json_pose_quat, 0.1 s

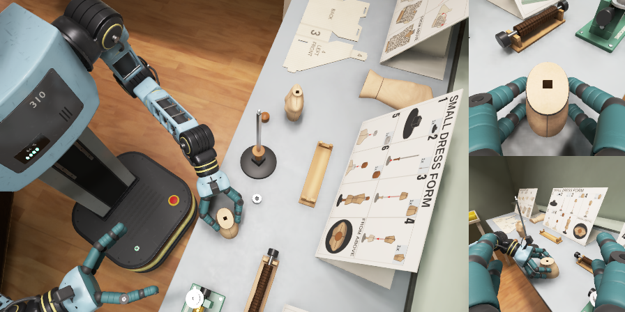R 425 -93 266, 38 91 -12, 91 -40 -13, 112, tips 19 -66 131, 19 66 131, -19 66 131, -19 -66 131. L 478 100 37, 67 -46 -58, -57 -82 0, 38, tips 19 28 130, 19 -27 131, -19 -32 130, -19 33 131. Base. Camera 660 -32 961, -27 29 -92, 82 57 -6
{"right": {"position": [0.425, -0.093, 0.266], "rotation": [0.401, -0.649, -0.374, -0.527], "gripper": 0.112, "thumb": [0.019, -0.066, 0.131], "index": [0.019, 0.066, 0.131], "middle": [-0.019, 0.066, 0.131], "ring": [-0.019, -0.066, 0.131]}, "left": {"position": [0.478, 0.100, 0.037], "rotation": [0.137, 0.847, -0.265, 0.440], "gripper": 0.038, "thumb": [0.019, 0.028, 0.130], "index": [0.019, -0.027, 0.131], "middle": [-0.019, -0.032, 0.130], "ring": [-0.019, 0.033, 0.131]}, "base": [0.000, 0.000, 0.000]}

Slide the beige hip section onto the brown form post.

{"right": {"rotation": [0.401, -0.649, -0.374, -0.528]}, "left": {"position": [0.478, 0.101, 0.042], "gripper": 0.024, "thumb": [0.019, 0.018, 0.128], "index": [0.019, -0.011, 0.126], "middle": [-0.019, -0.016, 0.128], "ring": [-0.019, 0.017, 0.128]}}
